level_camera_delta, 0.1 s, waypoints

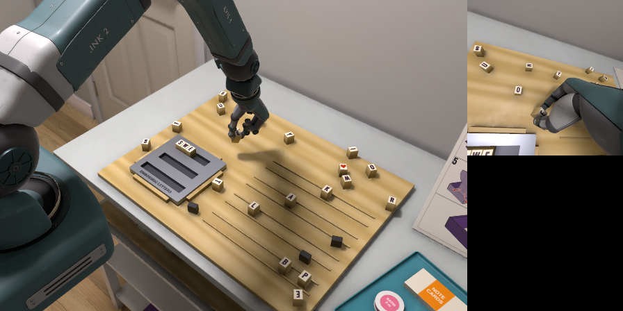R 3 732 879, -46 89 0, 84 44 32, 6, tips 16 31 125, 16 61 126, 6 44 69. Base. Camera 1627, -1 68 74, 100 1 0

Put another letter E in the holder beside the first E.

R447498485498560517494t500506499i501494498m500500500 B500500499
